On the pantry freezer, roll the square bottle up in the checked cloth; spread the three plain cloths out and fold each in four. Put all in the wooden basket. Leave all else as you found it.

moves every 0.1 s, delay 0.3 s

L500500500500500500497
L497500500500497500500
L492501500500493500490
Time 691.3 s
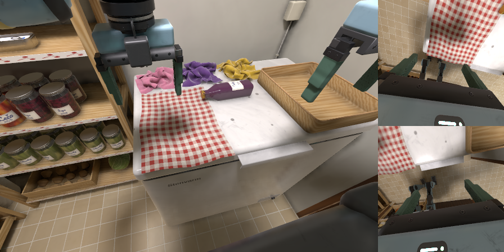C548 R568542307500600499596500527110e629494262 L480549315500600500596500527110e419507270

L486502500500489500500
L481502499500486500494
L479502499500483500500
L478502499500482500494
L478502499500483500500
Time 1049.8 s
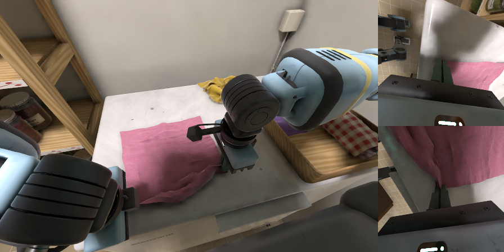C548 R525594298501600500473500596002e601531308 L467594273495598519473480594002e394523263

R495504499500500501500 L496503499497501500500e496499497
R494504499 L495502499497500499500
R496504499500500500511 L495502499498500499512
R498503496 L497502497497500499500
R501501494500500500507 L499502495497500500500
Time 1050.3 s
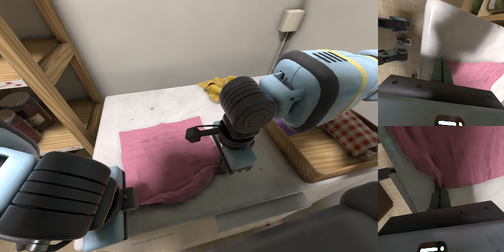C548 R524595297500600500473500596002e600531308 L466595273495599517474483595002e394523262

R502500495 L501500496497500500500
R502500496500500500506 L501500495497500499505
R501500497 L501500495497500499500
R501499497500500500505 L500501495497500499500
R501499497 L501500496497500499500
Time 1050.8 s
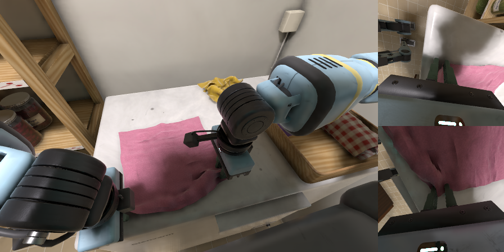C548 R523597295500600500473500596019e599532309 L465595271496599512474488596014e392524261

R502500497500500500506 L501500496497500499505
R502500497 L501500496
R501500497500500500506 L501500495498500500500
R501500497 L501500495497500499500
R501500497500500500505 L500501496497500499500
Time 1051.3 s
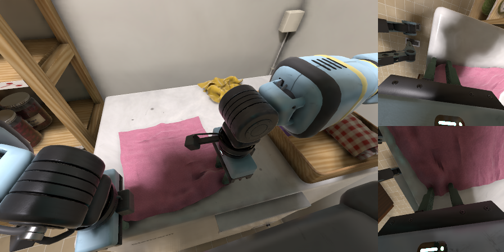C548 R524596294500600500473500596035e600532309 L465596269498600506474493596024e391525260

R501500497 L500501496497500499500
R501500497 L501500495497500499500
hold
hold
hold
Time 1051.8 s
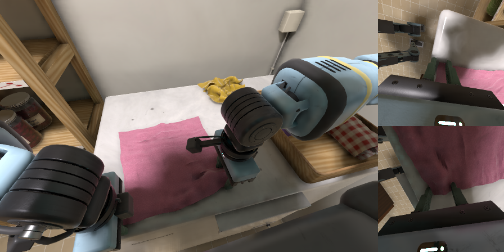C548 R524596292500600500473500596047e600532308 L466596266500600501474499596024e390526260

R500494500 L500495500
R500487501e501489498 L500488501500500501504e499497499
R500480503 L499482503500499501500e502486497
R499476505 L499478507500499500509
R496478510 L499480514
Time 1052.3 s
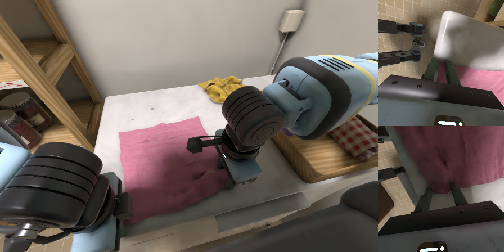C548 R525594291500600500473500596047e600531308 L466594265500600500474500596024e390526260

R494485513 L498486520500500500504
R493490516 L497490525
R492493517 L498493526
R492494518 L498494526
R492494518 L497495526500500500505
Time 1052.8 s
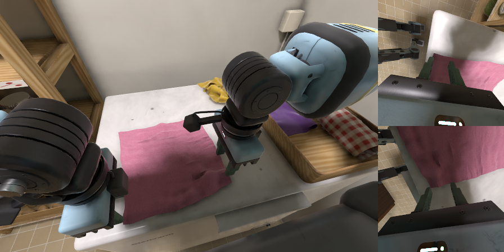C548 R523584296500600500473500596047e600525307 L465584272500600500473500596037e390520258

R492495518 L497495527e505497503
R493496517 L498495526
R493496516 L498496524
R494496514 L498497522
R495497511 L498497517
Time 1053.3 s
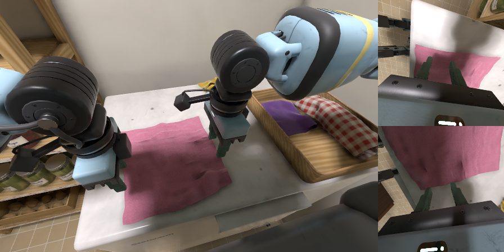C548 R518581306500600500473500596047e596524308 L464581287500600499473501596042e392520259

R497499508 L499498512500500500503
R498499504 L500499506
hold
L500500500
hold
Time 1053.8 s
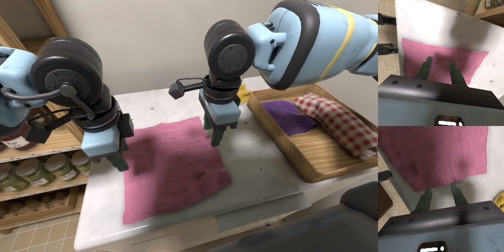C548 R516579312500600500473500596047e593524310 L463579296500600499473501596045e394520262

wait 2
R500505501500499500500 L499504501
R499510502 L499509502500499500500
R498515503500499500500e497505502 L499515503
R498518503e499507502 L498518503500499500500
R499520504500499500500e498508502 L498518504
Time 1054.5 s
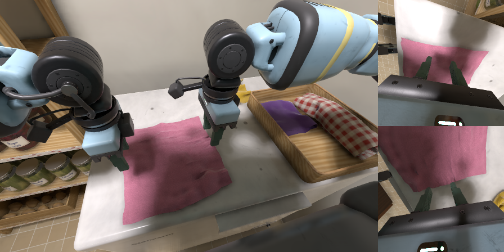C548 R515579312500600500473500596047e593524310 L463579296500600499473501596045e394521262

R499520503499499500500 L498518504500498500500
R498517503500499500500 L498516504
R498515503500499500500 L498515502500499500500
R499512502500499500500 L499512502
R499509502500499500500 L500508502501499500500
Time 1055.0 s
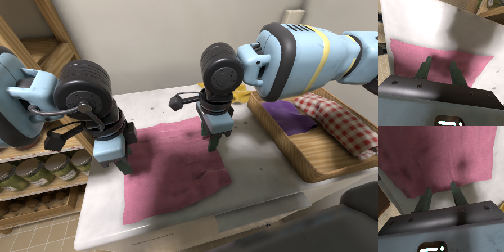C548 R514589314500600499471501596047e592528311 L462589299500600499470501596045e394525263

R499505501 L500504501
hold
hold
hold
L500501500499500500500
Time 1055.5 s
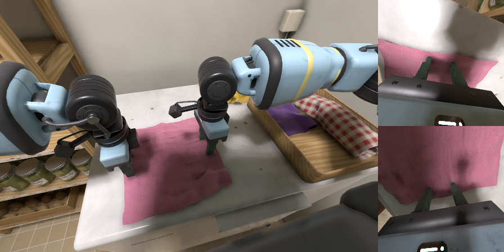C548 R514595315500600499470501595047e591532312 L461594300500600500469500595045e394529264

R500502500 L500503500
R500504500 L500504500
R500504500 L500504500
R500504500 L500504500
R500504500 L500504500
R501505500
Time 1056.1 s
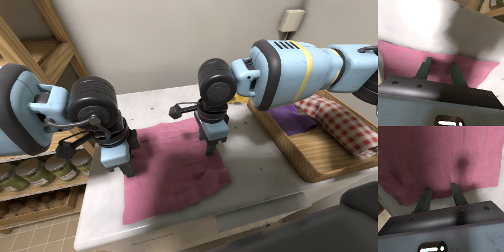C548 R514596315500600499470501595047e591532312 L461596300500600499469501595045e394529264

hold
R500504500
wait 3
R501504500499501499500 L500504500499500499500
hold
R501504500499500499497
R501504500499500499494 L500504499499500500496
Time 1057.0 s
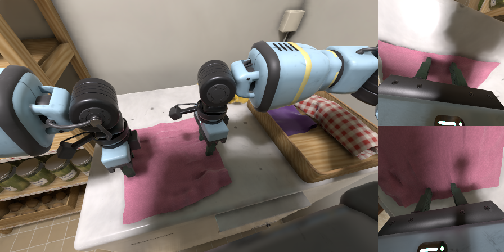C547 R514597316500600500470500595046e591533312 L461596300500600500469500595045e394530264

hold
R501504499499500500500
hold
R501504499499500500496 L500504500499500500494
hold
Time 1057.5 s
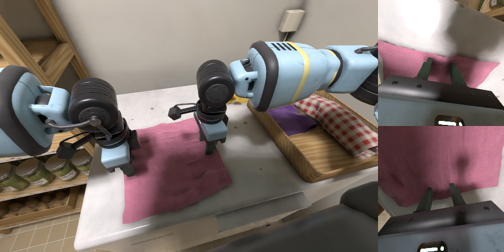C548 R514597316501600500470500596041e590532312 L461596300500600500469500595042e394530264

hold
hold
R500504500499500500495 L500504499499501499496
hold
L500504499499500500500
hold
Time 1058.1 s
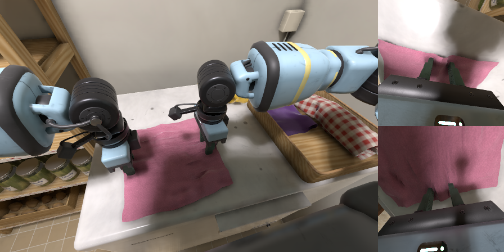C548 R514597315501600500470500596037e590532312 L461596300500600499469500595036e394530264

R501505500499500499495 L500504499499500500495
R501504500
hold
hold
R500504499499500500495 L500504500499500500495
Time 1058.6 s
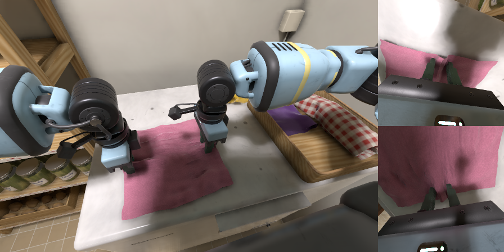C548 R514597316501600500470500596028e590532312 L461596300500600500469500595028e394530264

hold
hold
hold
R501504500499500500495 L500504499499500499495
hold
hold
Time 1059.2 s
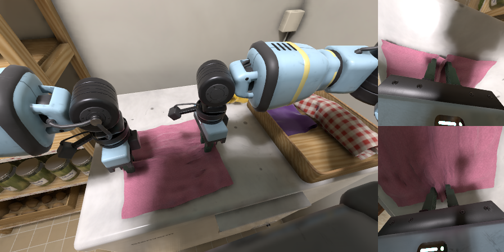C547 R514597316501600500470500596023e590532312 L461596300500600499469501595023e394530264

hold
R501504499499500500496 L500504499499500500496
hold
hold
hold
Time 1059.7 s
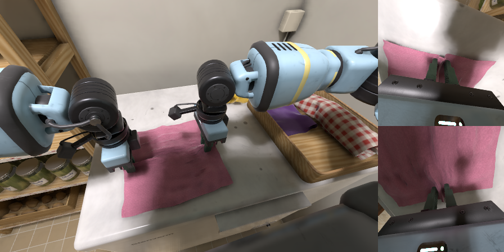C548 R514597316501600500470500596018e590533312 L461596300501600499469501595018e394530264

R500505500499500499494 L500504500499500500494
hold
R501504499499500500497 L499504499499500500497
hold
R500504501500500500497 L499504500500500500497
hold
